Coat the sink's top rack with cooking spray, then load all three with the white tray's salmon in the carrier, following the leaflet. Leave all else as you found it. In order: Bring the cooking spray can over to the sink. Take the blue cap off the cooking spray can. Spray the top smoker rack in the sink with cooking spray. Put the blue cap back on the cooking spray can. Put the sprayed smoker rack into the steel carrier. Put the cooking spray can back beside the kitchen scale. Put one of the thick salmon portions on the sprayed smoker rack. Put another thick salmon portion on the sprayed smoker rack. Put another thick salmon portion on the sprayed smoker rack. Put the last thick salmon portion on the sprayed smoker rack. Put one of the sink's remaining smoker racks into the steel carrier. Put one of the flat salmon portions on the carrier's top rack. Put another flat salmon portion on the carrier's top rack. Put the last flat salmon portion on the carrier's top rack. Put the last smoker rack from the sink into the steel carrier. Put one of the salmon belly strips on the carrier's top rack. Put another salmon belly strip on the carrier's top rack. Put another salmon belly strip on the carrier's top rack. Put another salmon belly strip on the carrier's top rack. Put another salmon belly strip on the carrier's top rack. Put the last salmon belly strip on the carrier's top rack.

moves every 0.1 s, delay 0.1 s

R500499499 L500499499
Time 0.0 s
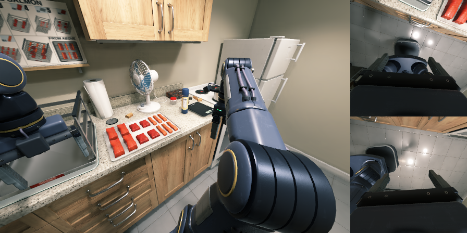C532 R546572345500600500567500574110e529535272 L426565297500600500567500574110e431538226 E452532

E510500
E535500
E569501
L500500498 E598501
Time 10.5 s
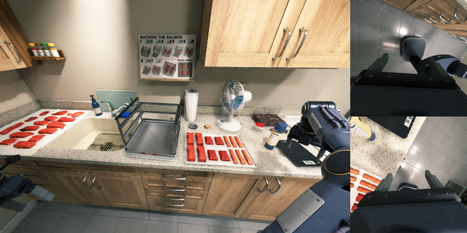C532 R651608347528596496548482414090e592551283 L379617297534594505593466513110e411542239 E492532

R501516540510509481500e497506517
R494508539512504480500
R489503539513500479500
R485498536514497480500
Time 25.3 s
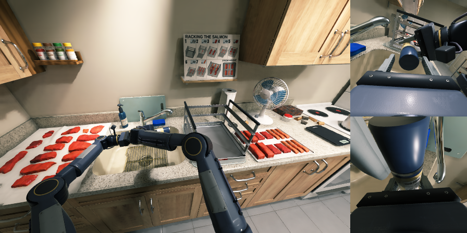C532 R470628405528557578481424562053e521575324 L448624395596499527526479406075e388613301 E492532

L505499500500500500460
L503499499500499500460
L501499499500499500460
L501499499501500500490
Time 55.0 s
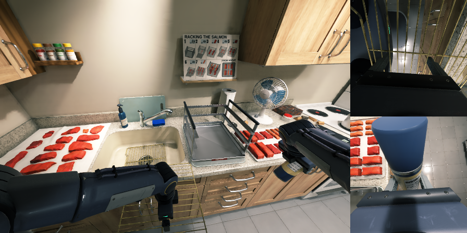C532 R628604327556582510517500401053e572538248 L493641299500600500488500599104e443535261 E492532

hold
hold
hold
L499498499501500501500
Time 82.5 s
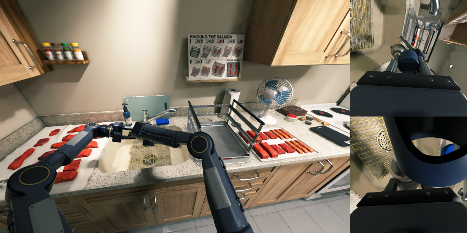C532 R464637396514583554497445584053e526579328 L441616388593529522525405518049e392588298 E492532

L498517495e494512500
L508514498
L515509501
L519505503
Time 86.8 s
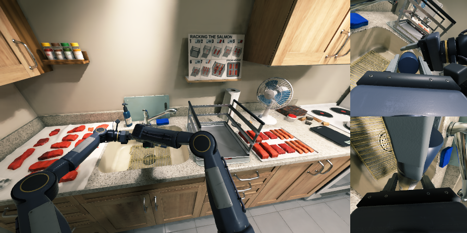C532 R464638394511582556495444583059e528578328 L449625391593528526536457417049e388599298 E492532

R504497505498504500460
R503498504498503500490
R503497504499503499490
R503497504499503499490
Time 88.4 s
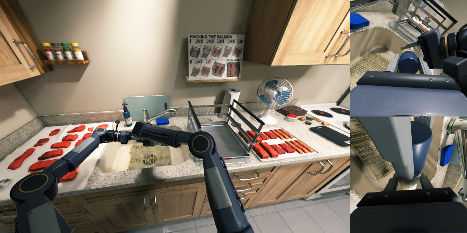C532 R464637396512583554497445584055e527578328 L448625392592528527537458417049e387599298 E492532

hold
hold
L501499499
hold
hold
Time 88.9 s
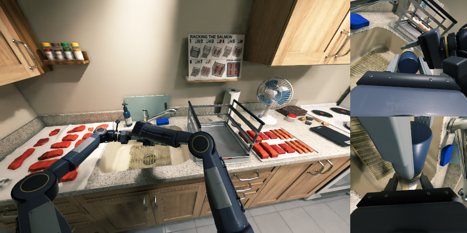C532 R464637396512583554498446584055e527579328 L449625392592528527537457417049e388600298 E492532

hold
R502499499 L501499498500500500514
hold
hold
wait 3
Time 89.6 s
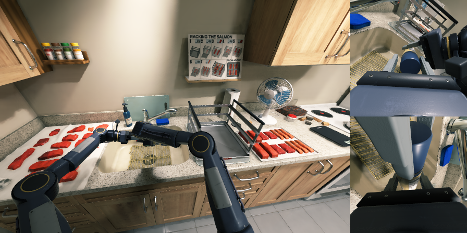C532 R464637395511583555497445584055e527578328 L448625392592528527538457418062e388600298 E492532

hold
R502500501
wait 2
L498498490
L493497485
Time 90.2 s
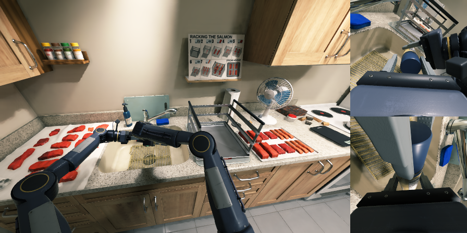C532 R464637395511583555497445584055e527578328 L448625392592528528538457418061e388600298 E492532

L486494485
L481490487
L476490491
L477492492
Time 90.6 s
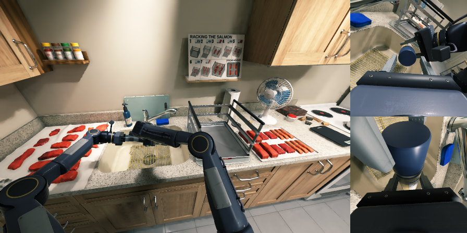C532 R465637396513583554498446584054e526579328 L441623387592528527537457418063e384598294 E492532

L487495494
hold
hold
hold
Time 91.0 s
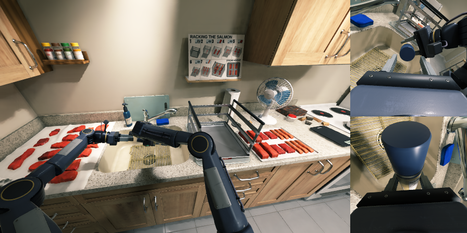C532 R465637396513583554498446584054e526579328 L435622386592528527537457417063e383597292 E492532

L501499499
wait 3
R507493489503505503500
R512486478505512506500
R517481471506516508500
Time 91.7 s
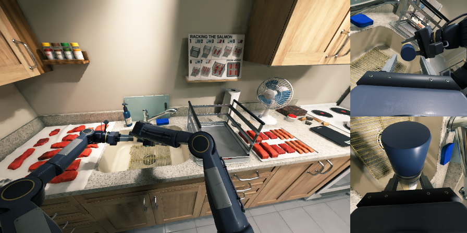C532 R465636394513582555502444583054e528577327 L435622386592528527537457417063e383597292 E492532

R519480468507518509500 L500500500500499501540
R520479466507520509500 L496506507495495502540
R519480466507520509500e513480486 L492513513490491504540
R519479466507520509490 L488519519487488506540
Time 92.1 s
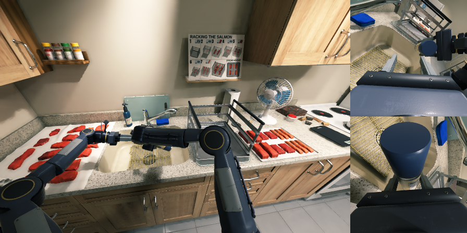C532 R473628381517579559530438573054e535565321 L434623387591530529540455420063e383597292 E492532

R520479466507520510500 L486521521485486507540
R520480466507519509500 L490521519484486508530
R520480466507519509500 L494520517483486509500
R520480466507520509500 L500518514482487509500
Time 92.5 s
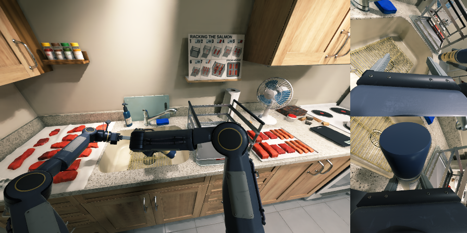C532 R481620367524575562558438553054e541556314 L429632396581546537558444441109e388595297 E492532

R521480466507520509500e510486483 L504517510482488509500
R523480467508520509500e512486483 L509516508482488509500
R525481468508520509500 L512515506482489509500
R528483470507521509500 L514514504481490510500
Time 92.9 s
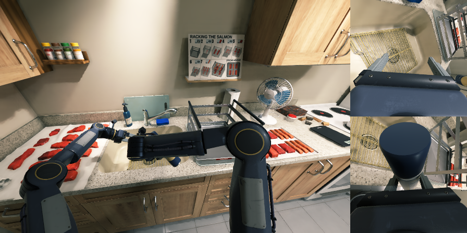C532 R490612353532572562578443526053e546549305 L430640402567565535574440469110e397590303 E492532

R531485472506521509500 L515514502481490511500
R535486475506521508500 L516514501482490513500
R539488478506520507500 L513514500484492514500
R543490481506521507500 L510513498486494516500
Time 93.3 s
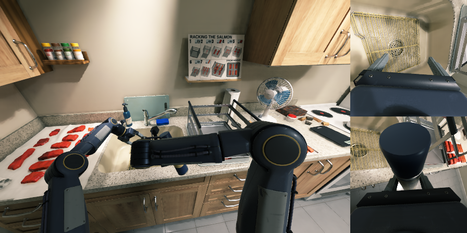C532 R503605341541570558588453494053e553543295 L436647403550584523586449498110e410588312 E492532

R546492484506521507500 L507513497488495519500
R551494487506521507500 L505512495490497521500
R555496491505521506500 L503511494492498521500
R558498493504521506500 L501512495493499520500
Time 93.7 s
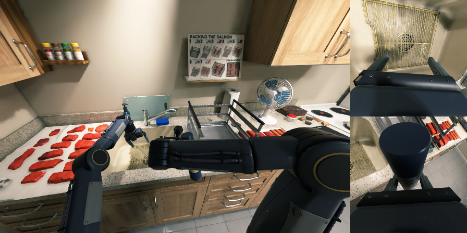C532 R523602334550570550586465463053e565539282 L439653403524597508596475512110e426590319 E492532

R557499495504520505500 L501514496495500516500
R558500496504520505500 L501517497497500510500
R558499496505520505500 L500518497
R557499495505519505500 L499512498
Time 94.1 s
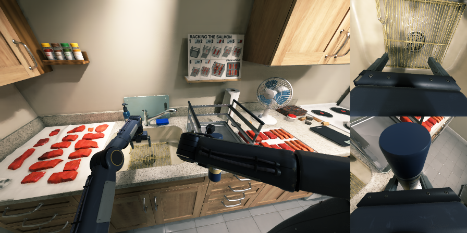C532 R548602333558572538572475436053e574538266 L439660401500600501599499514110e436594323 E492532

R557499495504519505500 L499504498500500500500
R557499496504520505500
R555499496505519505500
R556499496505519505500
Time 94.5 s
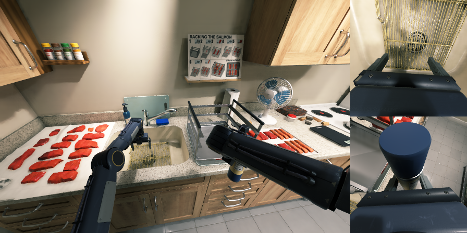C532 R573603331561575524552485416053e577539252 L439663401500600500599500515110e436595323 E492532

R556499496505520505500
R555499496504520505500
R554499496504519504500
R548499497504516504500
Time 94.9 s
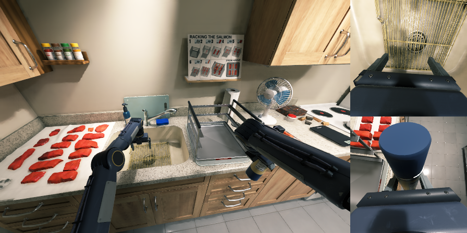C532 R598603330560579511525495403053e575539248 L439663401500600500599500515110e436595323 E492532

R538499498503513503500
R521499499502508501500
R505499500501502500500
R499498499
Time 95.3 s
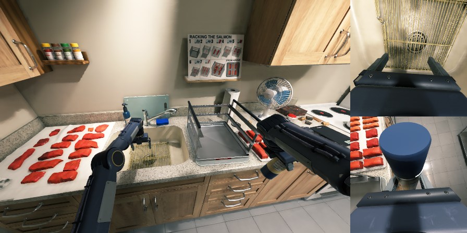C532 R614604329557582503505500400053e574538251 L439663401500600500599500515110e435595323 E492532

hold
hold
hold
R498499500 L498500499
R497499500 L497500499
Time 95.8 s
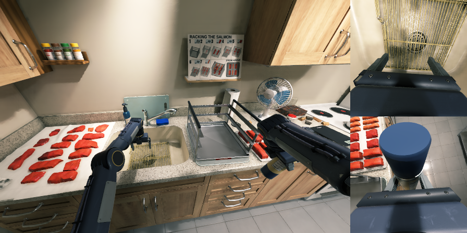C532 R615603329557582503505500400053e574538251 L439663401500600500599500515110e435595323 E492532

hold
hold
hold
L500514498
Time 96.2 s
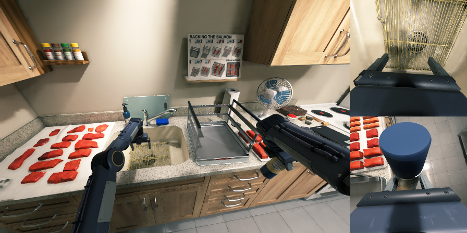C532 R614603329557582503505500400053e574538251 L438663401500600500599500515110e435595323 E492532

L500531498
L500540498
L500542498
L500541498
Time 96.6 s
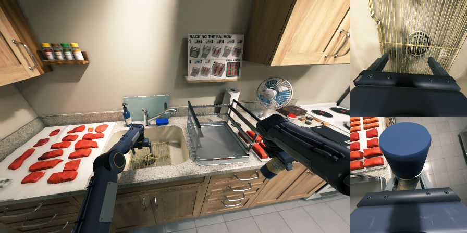C532 R614604329557582503505500400053e574538251 L438677401500600500599500515110e435600324 E492532

L500536498500500500500
L500528499
L500521499
L500515498
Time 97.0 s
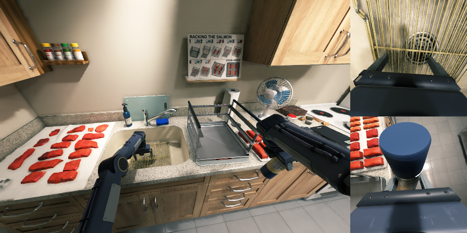C532 R614603329557582503505500400053e574538251 L439691401500600500599500515110e435609326 E492532

L499509499
hold
hold
hold
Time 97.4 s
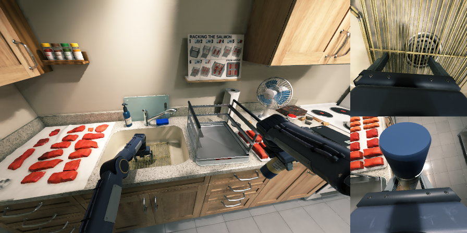C532 R614604329557582503505500400053e574538251 L438695401500600500599500515110e436612326 E492532

L500499499500500500460
L500499499500500500460
L500499499500500500460
L500499499
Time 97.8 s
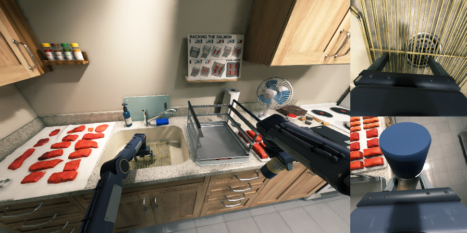C532 R614604329557582503505500400053e574538251 L439695401500600500599500515108e436613326 E492532

L500499499500500500460
L500499499500500500490
L500499499500500500490
L500499498501500500490
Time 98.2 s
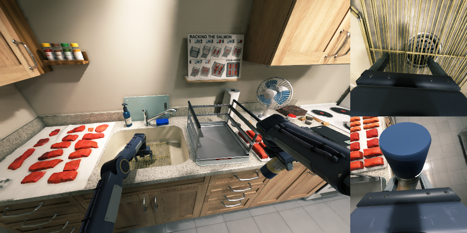C532 R614603329557582503505500400053e574538251 L439695401500600499599500515104e436613326 E492532

hold
hold
L499499499
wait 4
L499491499
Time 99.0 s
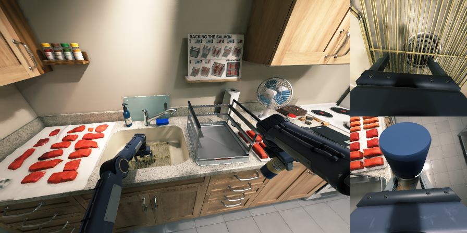C532 R614604329557582503505500400053e574538251 L439695401500600500599500515104e436612326 E492532

L499480499
L500465500
L500453499500500499500
L500447498
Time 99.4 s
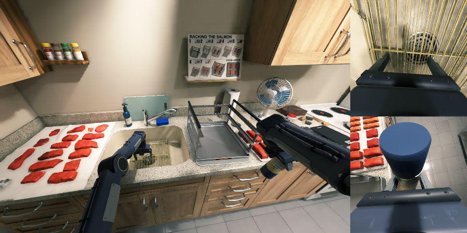C532 R614603329557582503505500400053e575538251 L438687401499600500599501514104e435606325 E492532

L501443499
L501445499
L500444499
L501444497501498499500
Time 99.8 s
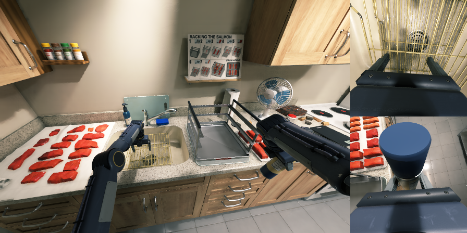C532 R614603329557582503505500400053e574538251 L439664401500600499599501514104e436595323 E492532

L502448493501496499500
L506463484500491500500e494470487
L510481475500487500500
L513490470500484499500
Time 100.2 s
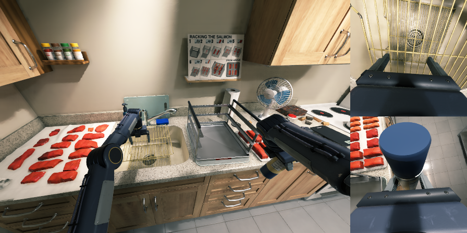C532 R614604329557582503505500400053e574538251 L440644397499600500598501522104e436584319 E492532

L515493464500481499500
L517496461500479499500
L518497460500479499500
L518497458500478499500
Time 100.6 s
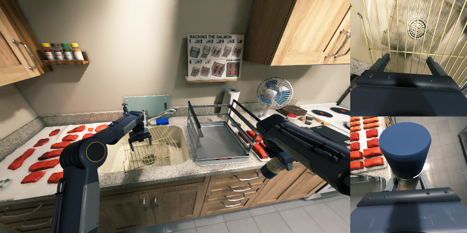C532 R614604329557582503505500400053e574538251 L447642383499600500587501549104e432566308 E492532

L519497457500478499500
L520497456500478499500
L521497453500478500500
L522497451500480500500
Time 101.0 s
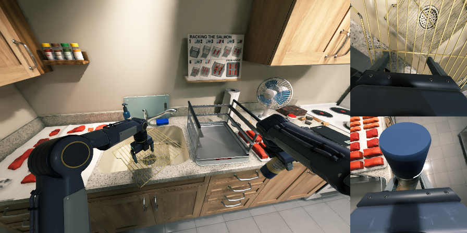C532 R614604329557582503505500400053e574538251 L455641365500600500565500576104e433553295 E492532

L523498449500482499500
L522498450500484499500
L522498451500485500500
L523498450500486500500
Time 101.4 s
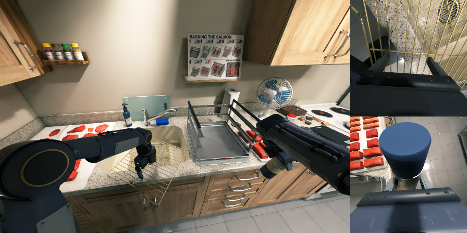C532 R614604330557582503505500400053e574538251 L465641343500600500540500592104e436544282 E492532

L522498451500488500500
L524498451500487500500
L526498453500486500500e501493480
L528499458501486499500
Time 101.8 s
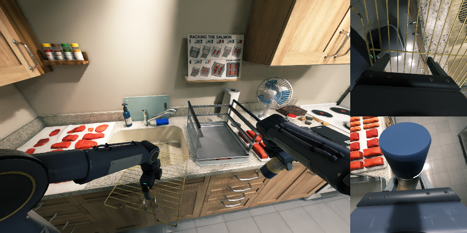C532 R614604330557582503505500400053e574538251 L476641322500600500520501598104e437538270 E492532

L528499463500485499500
L529498467500485500500
L527498471500487500500
L523499476500489500500
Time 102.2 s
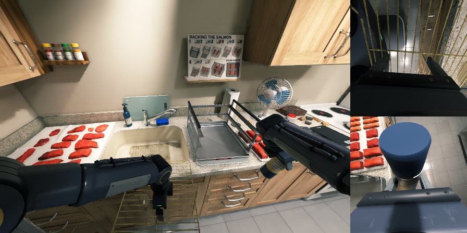C532 R614604330557582503505500400053e574538252 L488641306500600500496500600104e440536264 E492532

L511499487
L503498496501499500500
L499498499
hold
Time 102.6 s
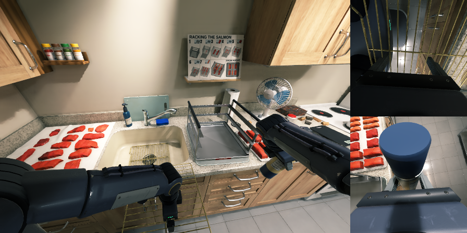C532 R614604330557582503505500400053e574538252 L495641300500600499486501599104e443536263 E492532

hold
hold
B500496500
B500488499
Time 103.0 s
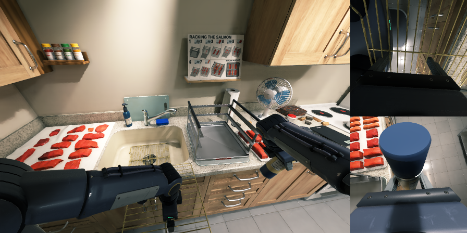C532 R614604330557582503505500400053e574538252 L495641299500600500486500599104e443536263 E492532

B500477498
B499466497
B499457496
B499448495
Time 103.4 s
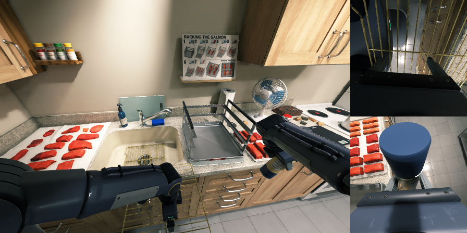C532 R614603330558582503505500400053e573538251 L495641299500600500486500599104e442536262 E492532

B499443494
B499438494
B499433494
B499435494
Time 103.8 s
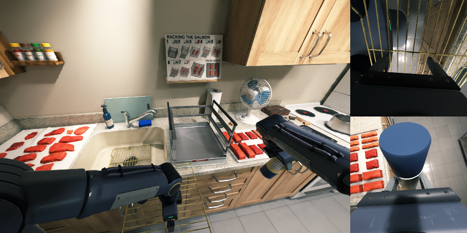C532 R614603330557582503505500400053e571538251 L495641300500600500486500599104e440536262 E492532

B498436494
B498438494
B499443494
B500451495
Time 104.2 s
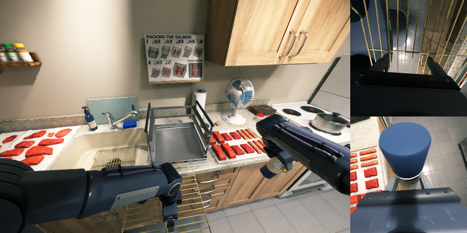C532 R614604330557582503505500400053e571538251 L494641299500600500486500599104e440536262 E492532

B499458496
B499468497
B500479498
B500489499
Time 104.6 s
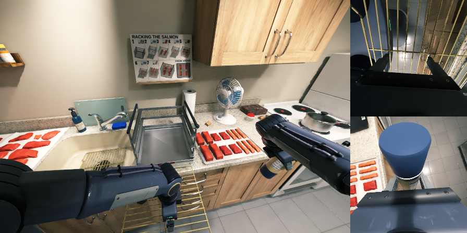C532 R613604330557582503505500400053e572538251 L494641299500600500486500599104e441536262 E492532

hold
hold
hold
hold
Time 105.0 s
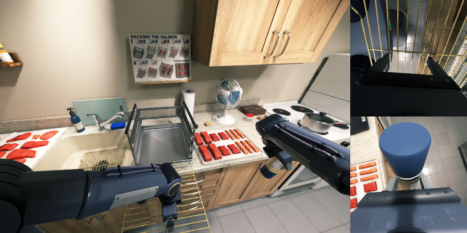C532 R614603330557582503506500400053e575538252 L495641299500600500486500599104e443536263 E492532

hold
hold
hold
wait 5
L501498507501500501500
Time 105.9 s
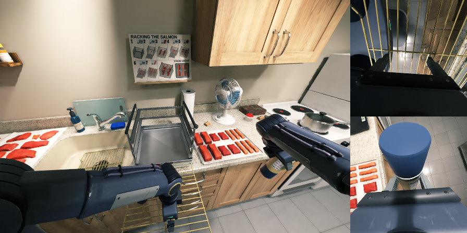C532 R614604330557582503505500400053e574538252 L495641299500600500486500599104e443536263 E492532

L504498516502500502500
L504498519502499502500
L503498519503499502500
L501498516
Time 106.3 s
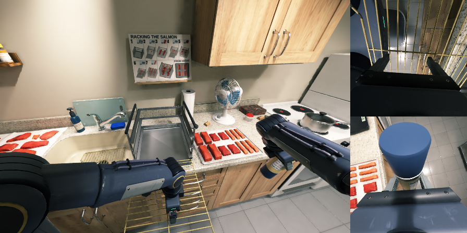C532 R614604330557582503505500400053e574538251 L496641306498600501485499599104e446537266 E492532

L499498514
L497498513
L497498513
L498498513
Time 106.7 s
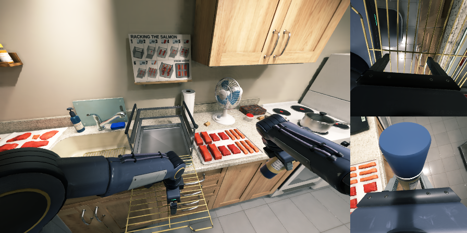C532 R614604330557582503505500400053e574538252 L496641313497600502485498599104e449538269 E492532

L498498511
L498498506
hold
hold
